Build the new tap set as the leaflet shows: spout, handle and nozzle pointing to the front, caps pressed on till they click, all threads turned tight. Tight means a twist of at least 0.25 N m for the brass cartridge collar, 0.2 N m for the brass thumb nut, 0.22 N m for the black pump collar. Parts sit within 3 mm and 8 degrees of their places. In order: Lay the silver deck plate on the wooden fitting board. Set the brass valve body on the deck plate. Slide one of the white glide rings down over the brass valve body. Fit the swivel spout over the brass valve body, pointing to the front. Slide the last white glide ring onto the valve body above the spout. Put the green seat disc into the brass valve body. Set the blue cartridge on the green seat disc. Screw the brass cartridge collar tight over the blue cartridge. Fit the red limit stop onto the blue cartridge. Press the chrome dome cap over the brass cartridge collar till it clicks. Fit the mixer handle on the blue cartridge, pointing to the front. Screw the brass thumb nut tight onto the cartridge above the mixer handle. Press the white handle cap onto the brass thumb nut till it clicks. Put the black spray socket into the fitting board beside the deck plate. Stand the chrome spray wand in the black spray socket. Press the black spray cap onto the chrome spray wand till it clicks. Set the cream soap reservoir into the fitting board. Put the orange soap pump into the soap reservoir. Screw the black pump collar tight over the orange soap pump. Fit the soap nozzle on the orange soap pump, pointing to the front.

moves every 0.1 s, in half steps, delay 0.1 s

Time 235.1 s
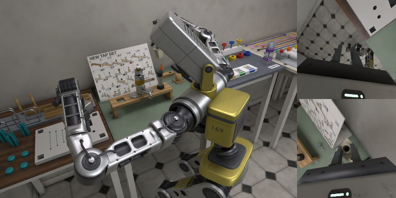C535 R502629595453588502496495600026e573604542 L424643400500600500551500586028e450617339

R445452405497460490500
R440470400496462493500
R437488397495462495500
R435498397495460495500
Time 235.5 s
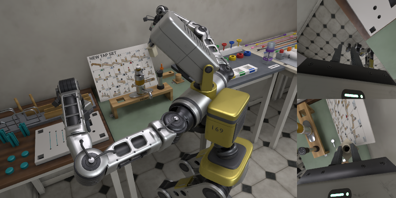C535 R490619575460591488467498594026e564597538 L424643400500600500551500586028e450617339

R435510397495460497500
R437518397494460500500
R439524396492460500500
R439526396492460500500
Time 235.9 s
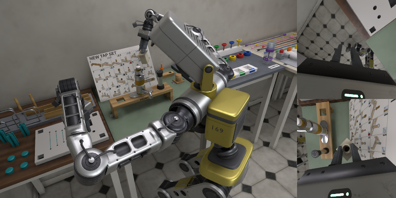C535 R476622553468591474440502580026e555597536 L424643400500600500551500586028e450617339

R439530398492462502500
R442532400491462505500
R444534399491462506500
R443536397489462507500
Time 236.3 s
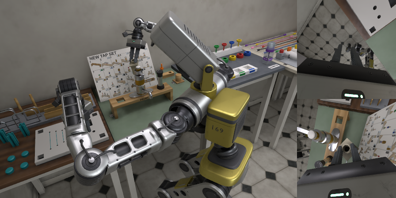C535 R464628531476588460420505559026e544600533 L424643400500600500551500586028e450617339

R445536397488462508500
R448538398488464509500
R450538400489464511500
R453538403488466509500
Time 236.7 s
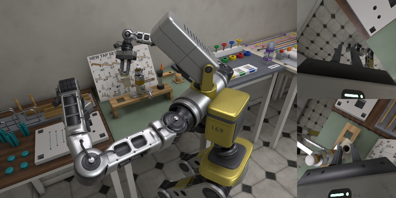C535 R452637508484583447406504534026e532606527 L424643400500600500551500586028e450617339

R462534419489476507500
R474528441493486506500
R488518470497494505500
R495512489
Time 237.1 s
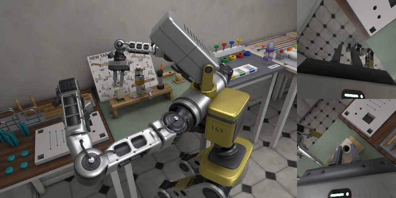C535 R445643493489579439402500518026e522612519 L424643400500600500551500586028e450617339

R500506500500500500500
R500502500
hold
hold
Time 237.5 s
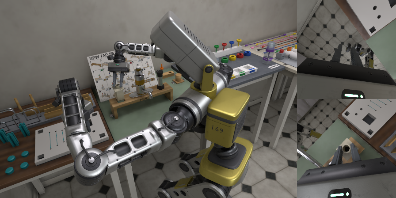C535 R444644492489579439402500518026e522613519 L424643400500600500551500586028e450617339

R501508502
R502516501500502500500
R502520501
R501518502
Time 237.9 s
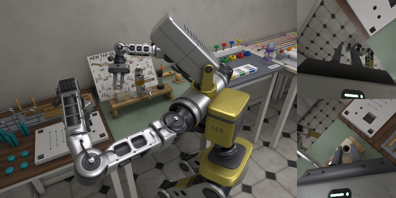C535 R445647492488579440402500519026e522613519 L424643400500600500551500586028e450617339

R500522500
R500528500e503508505
R500540500e506512507
R500550500
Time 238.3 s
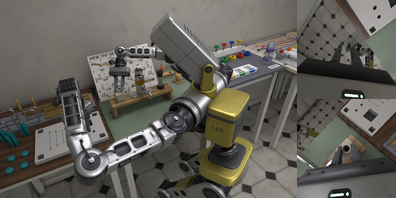C535 R445652492488579440402500519026e523615521 L424643400500600500551500586028e450617339

R500552500
R500546500
R500534500
R500520500
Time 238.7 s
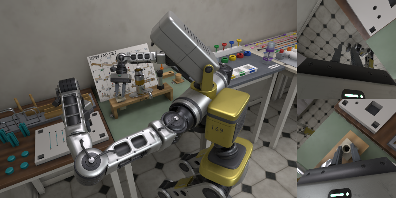C535 R445662492488579439402500519026e523620522 L424643400500600500551500586028e450617339

R500510500
hold
hold
R500502500500500500511
hold
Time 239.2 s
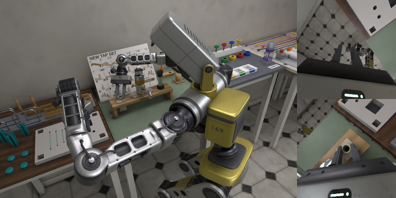C535 R445664492488579439402500519026e523621522 L424643399500600500551500586028e450617339

hold
hold
R500488500
R500468500
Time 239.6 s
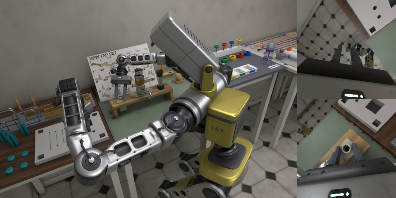C535 R445664492488579439402500519037e523622522 L424643399500600500551500586028e450617339

R503456520504502499500
R512458553507504496500
R525466584512508492496
R540474601516510490500
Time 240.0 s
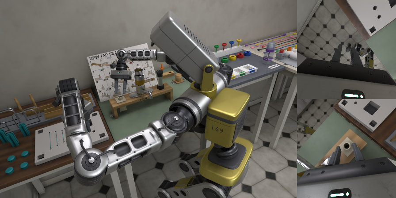C535 R446657497488580442402501520037e524617522 L424643399500600500551500586028e450617339

R551480604518510489500
R561484604518510491500
R568486600518512491496
R574490596518512489500
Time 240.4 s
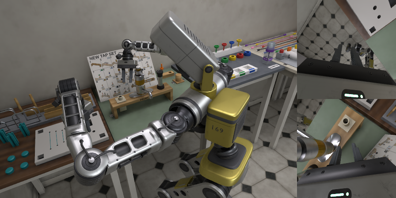C535 R456652519490588453404505528033e531612528 L424643400500600500551500586028e450617339

R575492594518512489497
R576496591520512490500
R579498593521512492500
R579502593519512493500
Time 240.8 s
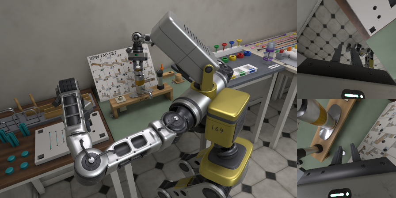C535 R472650540493594466408507538026e544608535 L424643400500600500551500586028e450617339

R577504593519512493497
R576506596519512493500
R572506597519512493500
R570510599519512493500e531496508
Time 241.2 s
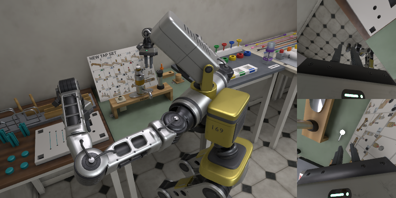C535 R489651560495598480412505547023e556607540 L424643399500600500551500586028e450617339

R566512600519512493500e522496504
R563514601519512495500
R552514592517510495500
R538514571512508497500
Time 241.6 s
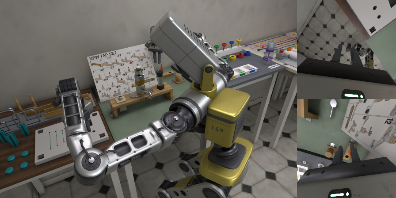C535 R503653581499600494417502555023e561607541 L424643399500600500551500586028e450617339

R522514544508504498500
R510512520
R502508506
hold
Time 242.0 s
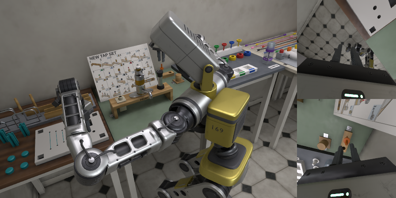C535 R509656592500600500419500558023e560609541 L424643400500600500551500586028e450617339

hold
hold
R499518498
R499536498
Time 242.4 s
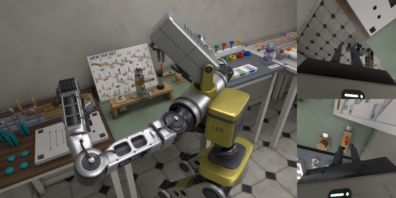C535 R509657592500600500419500558023e560609542 L424643400500600500551500586028e450617339

R500546500
R500544500
R500534500
R500522500
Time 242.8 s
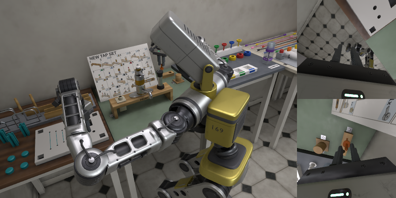C535 R509665592500600500419500558023e562612543 L424643400500600500551500586028e450617339

R500512500
R500504500
hold
R500498500499500502484
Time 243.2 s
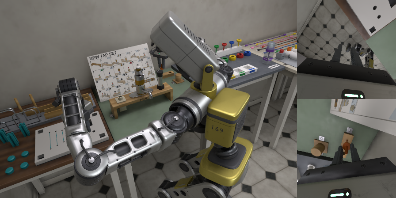C535 R509668592500600500419500558023e562614543 L424643400500600500551500586028e450617339

hold
R500500500500500500500
hold
hold
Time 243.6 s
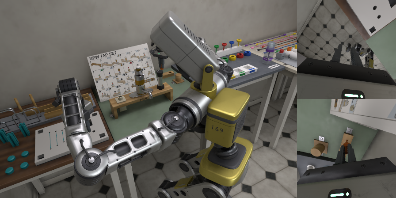C535 R509668592499600500419499558009e562614543 L424643400500600500551500586028e450617339

R500500500500500500497
hold
hold
R502482499
R502464499
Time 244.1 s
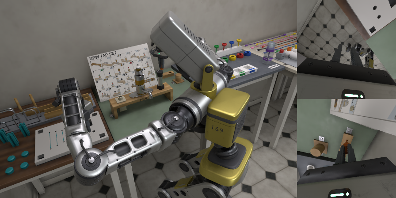C535 R509668592499600500419499558009e562614543 L424643400500600500551500586028e450617339

R500454500
R498456494499500498500
R491454473
R480456447499496498500
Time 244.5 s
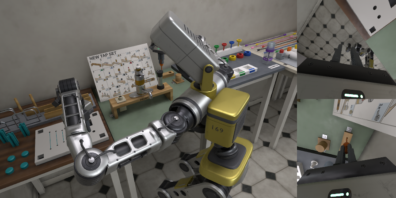C535 R509658591500600500419500558009e561610542 L424643400500600500551500586028e450617339

R467454422500494500500
R456454404498492501500
R448456398498492499500e492468488
R443462397498492499500
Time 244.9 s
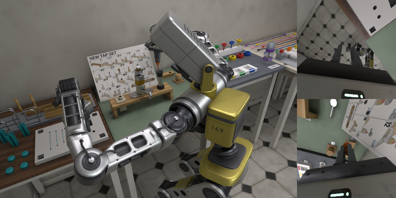C535 R501649574500600500416500554009e565605541 L424643400500600500551500586028e450617339

R437466399499494498500
R432470402498494501500
R428476403498492501500
R428480401498492499500
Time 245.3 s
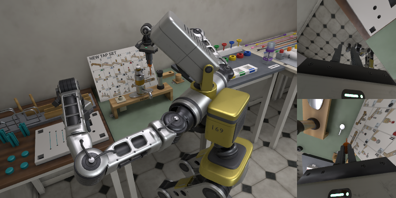C535 R487642552501600499413501550009e558599538 L424643400500600500551500586028e450617339

R426484402499492498500
R426486402500492500500
R426488404498492501500
R426488404498492501500
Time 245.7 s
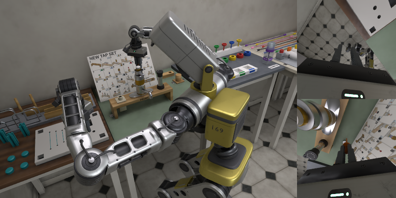C535 R471638531502600499411502545009e543596530 L424643400500600500551500586028e450617339

R428490401498492501500
R427492399500492500500
R430492401500492500500
R432494402498492501500
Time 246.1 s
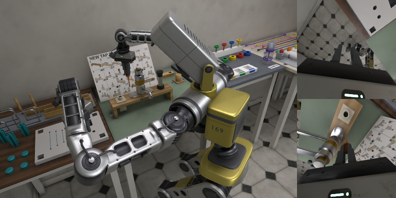C535 R456636510502600498408503539009e527595517 L424643400500600500551500586028e450617339

R445496420498494501500
R461500438500496500500
R479504466500498500500
R491508488
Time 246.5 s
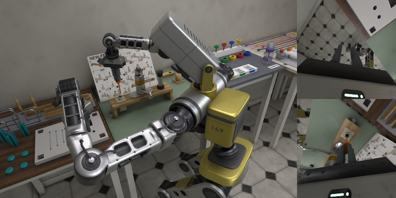C535 R445636494503600498407503536009e515597499 L424643399500600500551500586028e450617339

hold
hold
hold
R501504502503500503500
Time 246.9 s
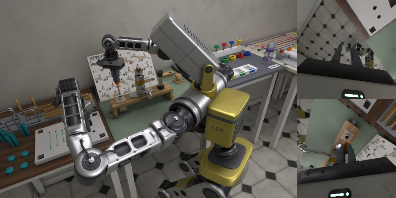C535 R445636493503600498407503536009e513598498 L424643400500600500551500586028e450617339

R503512503503500505500
R505516503
R502518499
R499530498
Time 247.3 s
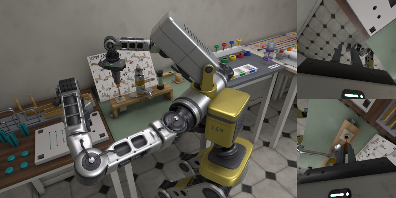C535 R445639494500600499407500536009e515597502 L424643400500600500551500586028e450617339

R500546500
R501556502e505514519
R500556500
R500544500
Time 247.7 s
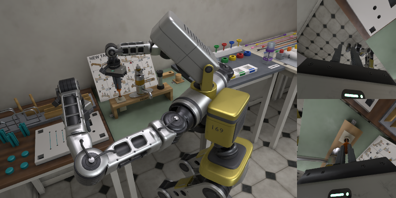C535 R445649494500600499407501536009e516600505 L424643400500600500551500586028e450617339

R500532500
R500520500
R500516500
R500514500
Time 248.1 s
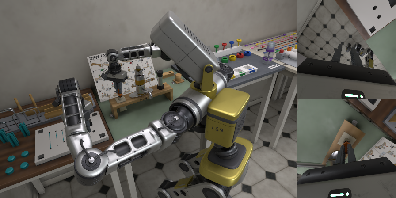C535 R445655494500600499407501536009e516603507 L424643400500600500551500586028e450617339

R500514500
R500508500
hold
R500500500
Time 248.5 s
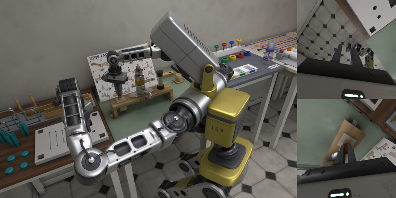C535 R445658494500600499407501536009e516604507 L424643400500600500551500586028e450617339

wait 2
R499502498499500498500
R499502498497500497500
R498504499
R498504501499500498500
R500504500
